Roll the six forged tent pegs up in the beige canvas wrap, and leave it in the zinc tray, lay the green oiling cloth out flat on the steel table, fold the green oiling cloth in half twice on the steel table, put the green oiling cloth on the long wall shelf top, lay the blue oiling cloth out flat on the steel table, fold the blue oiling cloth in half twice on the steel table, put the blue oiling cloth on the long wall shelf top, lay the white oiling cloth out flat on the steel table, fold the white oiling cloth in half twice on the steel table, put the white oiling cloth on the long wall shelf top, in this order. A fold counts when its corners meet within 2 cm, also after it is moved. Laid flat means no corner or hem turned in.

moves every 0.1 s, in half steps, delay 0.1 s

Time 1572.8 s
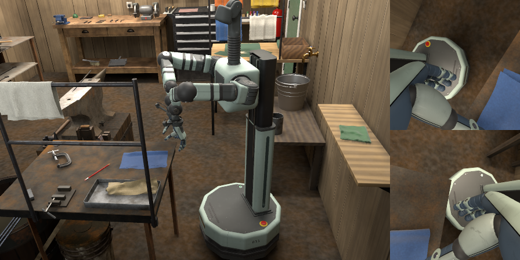C528 R455724655458581459557559557080t513493604i518586605m503586606r489586603e453635709 L462724628444581518423441524081t512507604i518414605m503414605r489415602e487634583

B503564435
B503561438
B502556442
B502550448
B501544456
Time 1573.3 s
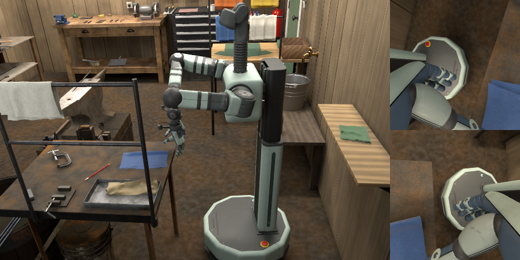C528 R460724645449581471570559541080t513493604i518586605m503586606r489586603e474635698 L460724618450581531431441543081t512507604i518414605m503414605r489415602e471634567

B501537463
B500528471
B500520479
B500511489
hold
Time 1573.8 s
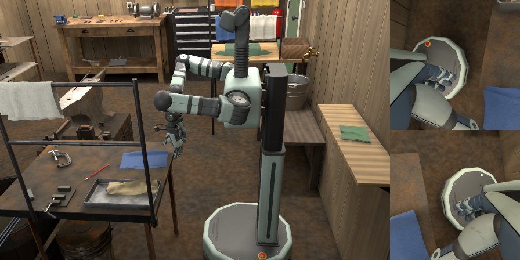C528 R461724642447581476573559534080t513493604i518586605m503586606r489586603e480635692 L459724614454581536436441549081t512507604i518414605m503414605r489415602e465634562

hold
R498508504 L499508503 B500500500
R493520504499500498500t500499500i500501500m500501500r500501500 L495520503499500498500
R485540506499500494500 L487540505500500496500
R477556513500500491500t500498499i500502499m500502499r500502500 L483556510502500495500
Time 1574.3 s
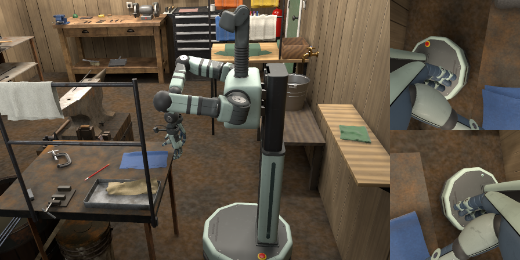C528 R460727642447581476574558534081t512493604i518586605m503586606r489587603e480636692 L457727615455582536435442550081t512507604i518414605m503414605r489415602e464635563

R472566516500498491500 L480566514502500495500
R474566515500498491500t500498500i500503499m500503500r500503500 L481566511501498493500
R481558511499498489500 L486558508501498493500
R488548507498500492500 L491550505501500493500
R495538503500500496500 L497540502
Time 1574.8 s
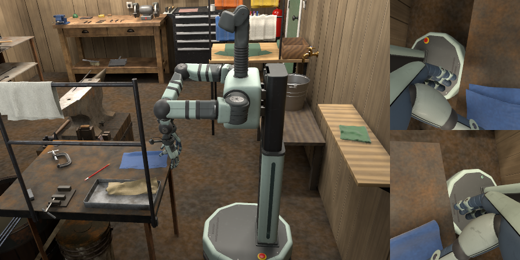C528 R453744646456586474579551534081t512491604i518588605m503590605r489590602e478647689 L452744618460584536431446549081t512507604i518414605m503414605r489415602e463646568

R500532500 L501532502
R502526499500500500500 L503526501
R503524501 L502522499
R502516499 L502516499
R502510499t500502501i500499501m500497500r501497500 L502510499t500498500i500502500m501501500r500501500
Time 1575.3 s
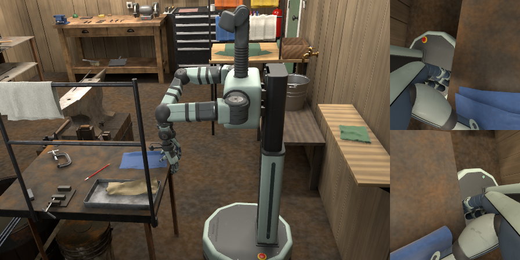C528 R453753646457587474580550534081t512490603i518588605m503590605r489590602e477653686 L452753618461585536431447549081t512507604i518414605m503414605r489415602e464653571

R502504499499500503500 L504504500501500502500t500496501i500502501r500504500
R506500499498500504500t500504501m500499500r500499500 L504500500502498503500t500489502i500505501m500503500r500505500
R508500498498500504500i500498500m500497500r500497500 L507500501502498503500t500496501i500503500r500502500
R507498496498500504500t500507502i500495501m500498500r500494500 L507500501502500503500t500495501i500501500m500501500r500502500
R507498496498500504500t500502501i500498501m500499500r500500499 L507500501502500503500t501486502i500504501m500503500r500502500
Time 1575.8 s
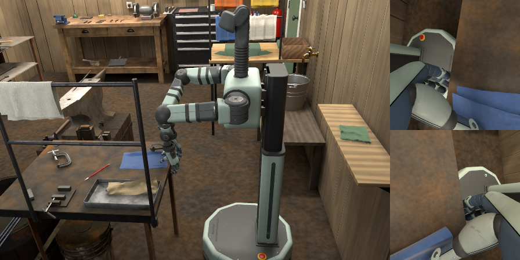C528 R454753646454585473578553533081t512492604i518584605m503586605r490585603e478654688 L453753618458583537432444547075t512505605i517419606m503417605r489419602e463653570

R507498496498500505500t500504501i500496500m500497500r500499500 L508500502504500502500t500497500i500500499r500503500
R509500495498500505500t500504500m500495500r500497500 L508500502505500504500t500501500i500501499m500505500
R509498495498500505500t500505500r500495500 L507500501503500505500i500500499m500505500r500503500
R508498498497502506500t500505500i500497500m500495500r500496500 L507498501503500505500i500504500m500504500
R506498499497502506500t500506500i500496500m500495500r500496500 L507498501503500505500t500494501i500502500m500501500r500503500
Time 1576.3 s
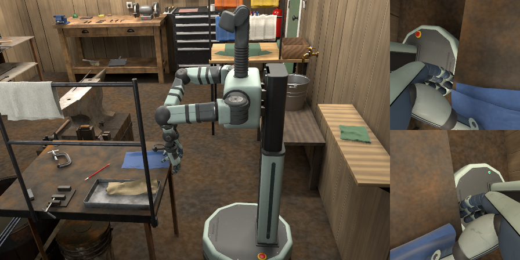C528 R455753645450582471575558532071t513497604i518580605m503580605r490580602e478654690 L454753619455580540434440545070t512505605i517422605m503423605r489423602e463654568

R507498496497500506500t500506500i500496500m500495500r500495500 L505498502503500505500t500500499m500501500r500501500
R509498495497500506500t500506501i500498500m500499500r500494500 L508498502505500504500t500498499i500502500m500504500r500504500
R507498496497500506500t500515500i500492500m500496499r500494500 L508498502506500506500t500496499i500504500m500505500
R508500498495500507500t500503500i500497500m500497500r500499500 L507498501507500508500t500492500i500504500m500505500r500505500
R508500498496500509500t500504500i500497500m500495500r500498500 L507498501505500509500t500495500i500504500m500504500
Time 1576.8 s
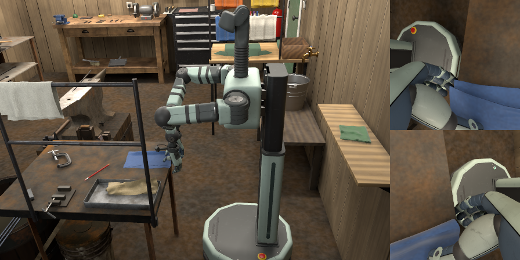C528 R456752644445577469572563529055t512505605i517572605m503574605r490573602e479654693 L456753620451575543437435542059t512498604i517426605m503428605r489428602e463654565

R508502498496502509500t500505500i500498500m500498500r500495500 L507500501504498507500t500495500i500504500m500504500r500504500
R507500496496502509500t500501500i500499500m500499500r500499500 L505500502504498507500t500495500i500504500
R508500498496500509500t500504500i500496500m500497500r500497500 L507498501507500508500t500495500i500504500m500504500r500503500
R510500497495500512500t500505500m500495500r500497500 L507498501508500509500t500495500i500504500
R507500496493500513500i500495500m500495500r500495500 L507500501508500509500t500495500i500504500m500503500r500503500
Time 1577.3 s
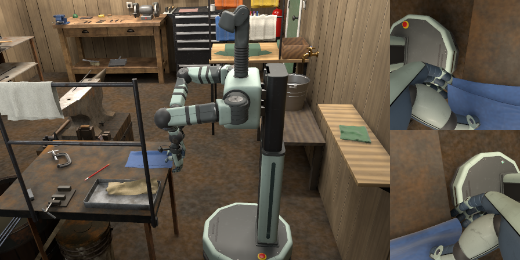C528 R458752643438571467566570526050t513507605i517569605m503570605r490570602e480655696 L457752620446570546441429539047t513492604i517432605m503433605r489432602e463655564

R508500498493500513500t500505500m500495500 L507500501508500509500t500495500m500502500
R508500498494500515500i500496500m500496500r500496500 L508500502509500511500t500497500i500502500r500504500
R508500498493502513500t500505500m500497500 L507500501506498510500t501488499i500507499m500504499r500506500
R506498499494502510500m500498500 L507500501505498509500t500498500i500502500m500502500r500502500
R505498497496500509500i500497500r500497500 L504500500504500507500t500497500i500502500m500501500r500501500
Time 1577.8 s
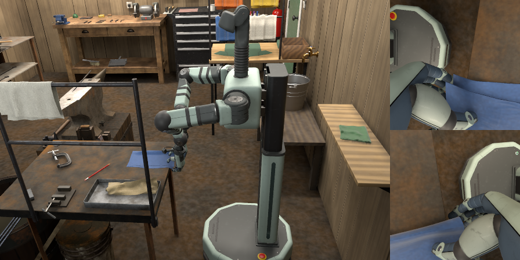C528 R459752642430561463557579521038t512513605i517563606m503564605r490564602e482657701 L458752621438561550449421533035t513486604i517439605m504437605r489438602e464657561

R503500498t501512498i500492498m500496499r500494500 Lt500492499i500504500m500502500r500503500
R502500499499500503500t500502500i501500500m500499500r499500500 L502500499503500501500t500498500i500499500m499500500r500499500
Rt500501500i500503500m500501500r500502500 Lt500498500m500499500
Rr500503500 Lm500499500
hold
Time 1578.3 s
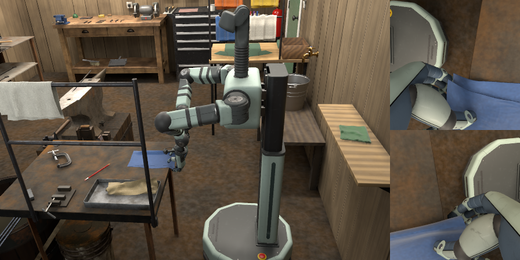C528 R459752642428558462555581520035t512515605i518562605m503562605r490563602e483658701 L458752621438559551450419531036t512486605i517438605m503437605r489437602e464657560

Rt500502500 Lt500497500
R502498499 L502498499498500501500
R501496497502500499500 L500496500
R498494497 L500494500496500500500
R498490497504500500500r500501500 L499490498496500500500i500499500m500499500r500499500
R500488496507500501500 L499488498494500501500t501498499
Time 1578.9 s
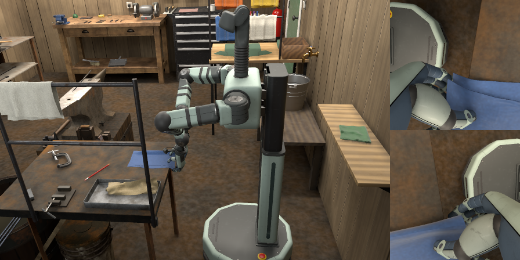C528 R459751642428559463555581521035t513516605i517563605m503563605r490563602e482657700 L458751620438560550450420533034t512484605i517437605m503437605r489437602e464656561

R500486496509500500500t500499500 L499486498494500501500t500501500
R501486497506500499500 L499486498494500501500
R501486497504500500500t500500499m500499500r500499500 L502486499t500501500i500501500m500501500r500501500
R502486499t500501500 L504486500498500501500
R503486501i500499500r500498500 L503486501i500502500m500502500
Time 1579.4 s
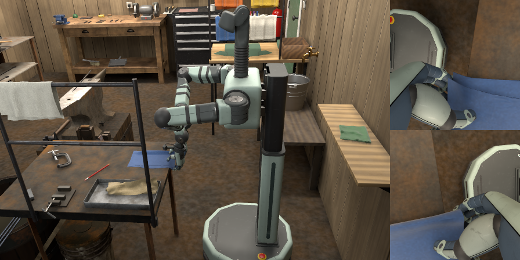C528 R459748641428561466556579526035t512516604i517563605m503563605r490564602e480654697 L458749620437562547451421537035t512484605i517437605m503436605r489436602e463653563

R504488500t500503500r500499500 L502486499t500496500m500501500r500504500
R504490500t501510499i500495500m500498500r500497500e502500503 L503490498t500499500m500501500r500502500
R504494500501500497500t500502500i500498500e500500504 L503494498499500498500t500497500i500502500m500501500r500503500
Rt500503500i500498500r500496500 L504496500498500497500t501490498i500507499m500504499r500505500
R503498501502500496500t501511497i500494498m500496499r500495500 L503498498498500497500t500498500i500503500m500503500r500503500
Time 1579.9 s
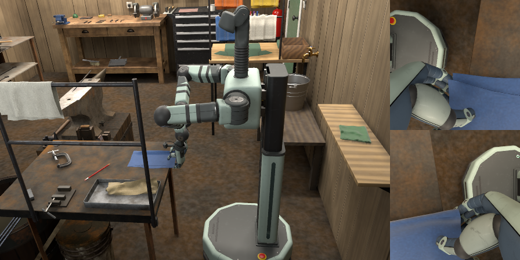C528 R459746641429562467556578526026t513521604i517560605m503561605r490560602e480653697 L458746620437562547450422537029t513481604i517440605m503439605r489440602e463651563

R503500501502500496500t500501500i500498500m500498500r500497500 L503500498496500498500t500498500i500504500m500504500r500503500
R503498501502500496500t499500501i500497501m500496501r500497500 L501500497496500498500t499500501m500504501r500502500
R503500501502500495500t499498501m500497501r500497500 L503500498497500495500t500498500m500501500r500504500
R503500501502500495500t500502500i500496500m500496500r500497500 L503498498497500495500t501488497i500506498m500503499r500504500
R504500500502500496500i500498499m500499499r500496500 L503498498t500499500i500502500m500503500
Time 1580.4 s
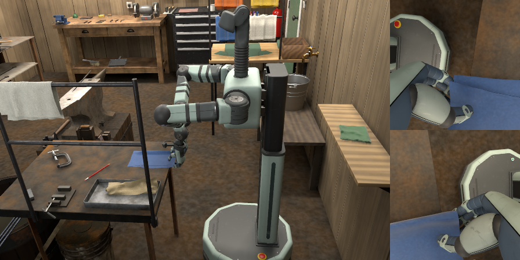C528 R460746641431565468559576527019t513524604i517556606m503557605r490555602e480652696 L459746619440566545448424539020t513477604i517445605m503444605r489445602e463651564

R504498500502500496500t501511497i500493498m500497499r500496500 L503500498498500497500t500499501i500503501m500504501r500503500
R503500501t500500501i500497500m500497500 Lt499501501m500504500r500504500
R504500502501500497500t499501501i500498501m500496501r500497500 L502500499497500499500t500498501i500504500m500505500
R504502502t499500502i500498501m500496501r500496500 L503502498497500499500t500496500i500506500m500506500r500504500
R503500501502500499500t500503500i500496500m500495500r500494500 L503502498499500498500t500496500i500506500m500505500r500505500
